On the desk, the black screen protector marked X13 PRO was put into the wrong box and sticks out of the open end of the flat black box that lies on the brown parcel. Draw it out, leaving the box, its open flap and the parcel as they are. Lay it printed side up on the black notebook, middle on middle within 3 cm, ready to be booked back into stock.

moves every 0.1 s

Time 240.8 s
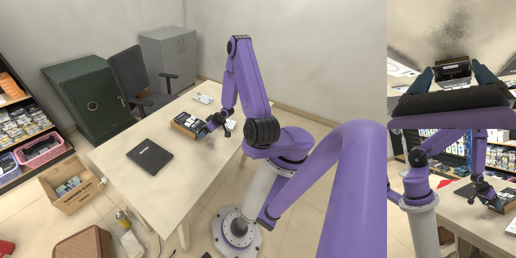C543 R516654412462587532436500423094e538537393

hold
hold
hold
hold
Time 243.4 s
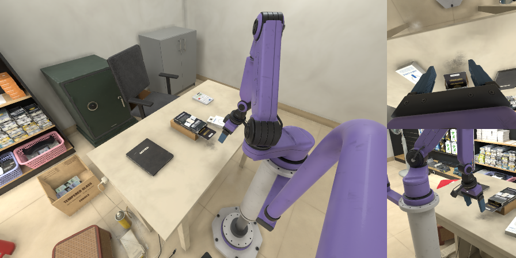C543 R540642392480597517437500423079e552520379

R491501507502500503500
R483502513504500505500
R476503519506500507500e489509503
R469503524507500509500
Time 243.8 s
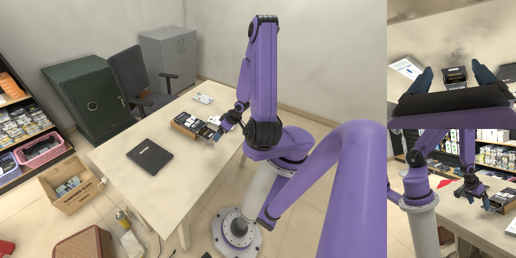C543 R533643397473594522437500423094e549522381

R466504527508500510500
R469509525507500508500
R475513520505500506500
R484516513503500504500
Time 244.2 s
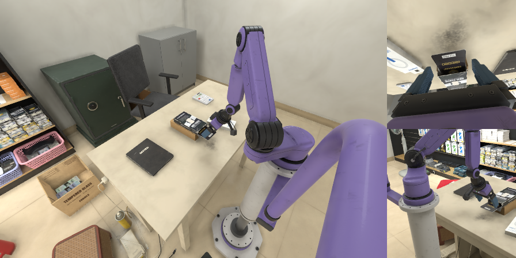C543 R521646407463588530437500423094e542530386

R492517507e493518516
R497514503e495514515
R499510501e497510511
R499505500
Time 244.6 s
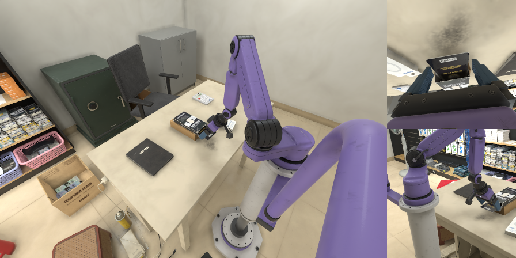C543 R518653410461586532437500423094e540537392

R500502500
hold
R501500500500500500483
hold
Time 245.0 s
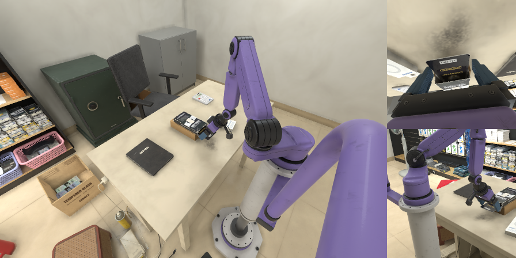C543 R518654410461586532437500423094e540537392

R500500500
hold
hold
R500500500500500500492
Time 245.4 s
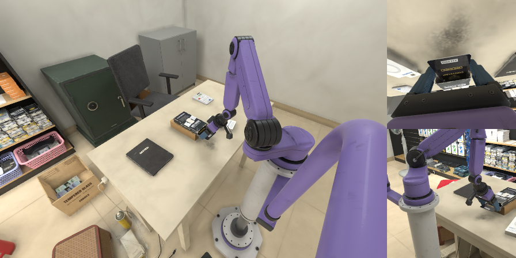C543 R518654410461586532437500423083e540537392

hold
hold
R503498497499500499500
R507495494499500498500
R513492490498500497500
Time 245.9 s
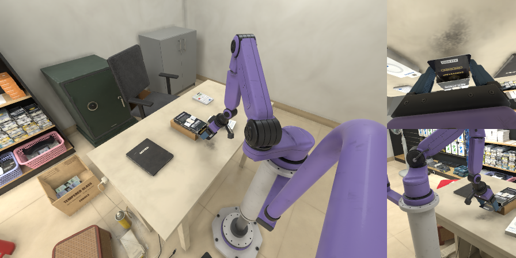C543 R520652408463588531437500423083e541536391

R518491486497500496500
R521491483496500495500
R522492482496500495500
R522493482495500494500e512487486
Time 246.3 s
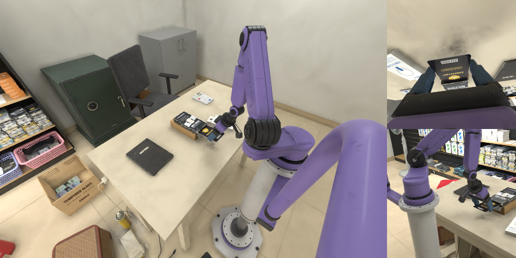C543 R528649401468591526437500423083e546529388

R522493482495500494500e512487483
R519494484
R515497488499500498500
R512497490
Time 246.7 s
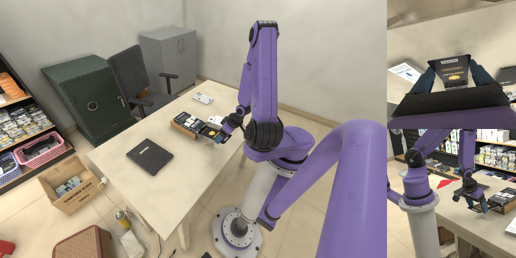C543 R536646395474594522437500423083e551525383

R510493491
R505482494e504482481
R496473497e495474467
R477479495500500501500e480482468
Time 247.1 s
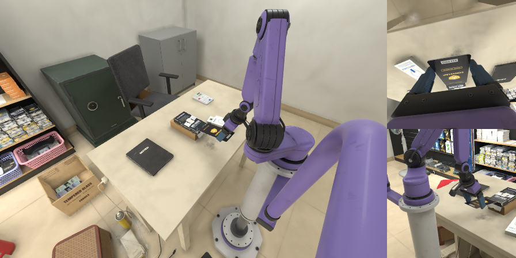C543 R538639392474594522437501423083e553518374

R459491491501499502500e468494478
R449501488501499502500e460503487
R446506487502499502500e457507493
R446508487502499503500e454510495
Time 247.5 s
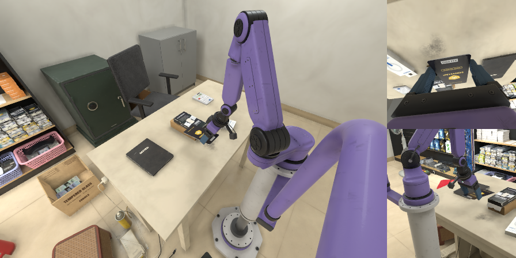C543 R515639386471593524437501422083e536518367

R447509487e454510494
R447510488501499502500e453512492
R447511488501498502500e455513490
R447512488502499503500e456515488
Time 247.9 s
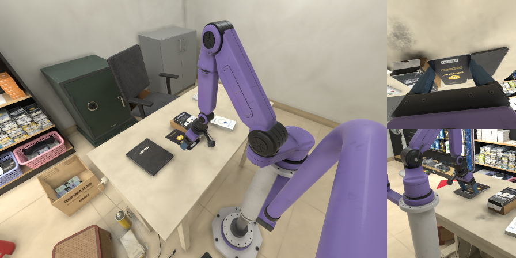C543 R491643381468592525439500421083e516523363

R448513487502499503500e458516486
R448514488e461517486
R449515488501499502500e464517486
R450515488e469519485
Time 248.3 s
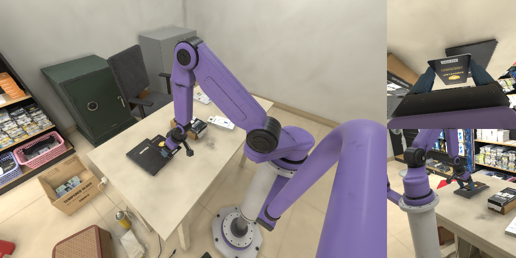C543 R471649376466590526439500421083e498530357

R454514489501499502500
R461511491
R470509493501499501500
R479506495
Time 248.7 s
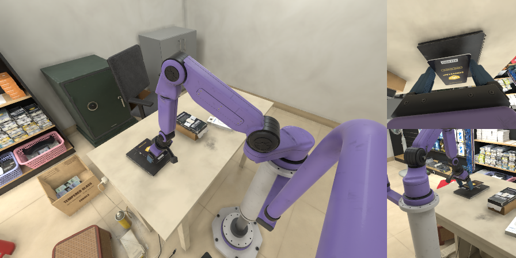C543 R453655372464589527440501420083e490538351

R487503496
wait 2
R500500500
hold
R500501500
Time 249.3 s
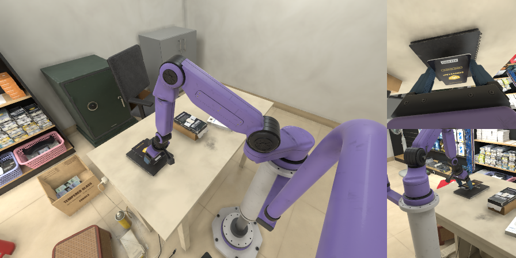C543 R451655371464589527440500420083e488539349

R500504501
R499508502500500501500
R498512502
R498513502
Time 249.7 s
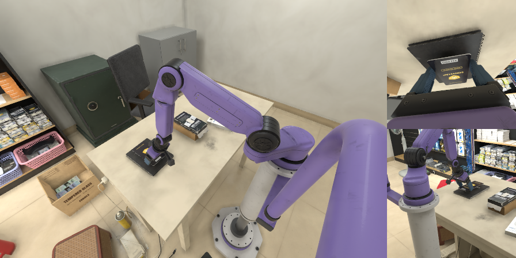C543 R451658372463589527440500420083e487542351

R499511501
R500507500
R500503500
hold
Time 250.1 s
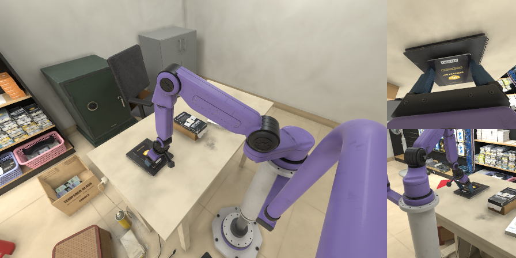C543 R450662372463589527440500420083e486545351

hold
R500500500500499500511
hold
hold
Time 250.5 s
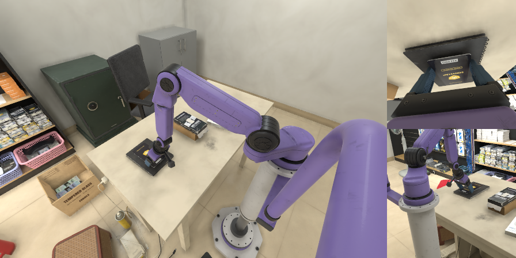C543 R450662372463589527441500419088e486545351

hold
hold
hold
R500497500
R501492499
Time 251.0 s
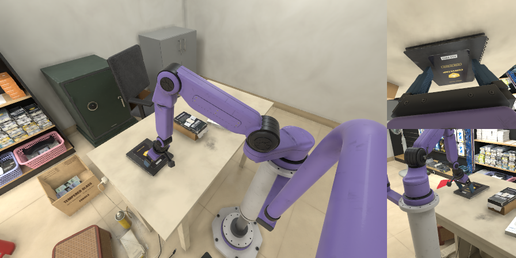C543 R450661372463589527441500419094e486545351

R504482497
R508472494
R511466492
R513465490
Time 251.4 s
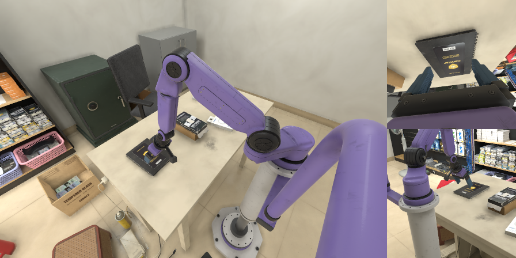C543 R454648369463589527441500419094e491534348

R512471491
R509480494
R504490497
R502497499
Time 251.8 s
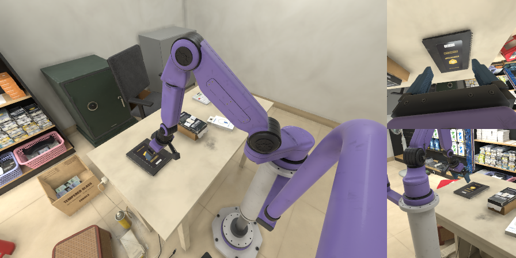C543 R457641367463589527441500419094e497526345

hold
hold
hold
hold
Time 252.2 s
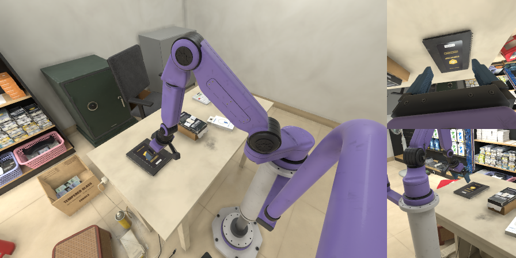C543 R457641367463589527441500419094e497525345

hold
hold
hold
hold
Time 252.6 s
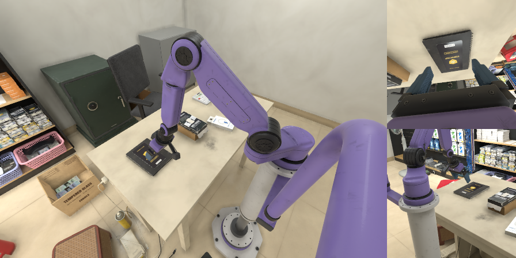C543 R457641367463589527441500419094e497525345

hold
hold
hold
hold
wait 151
done
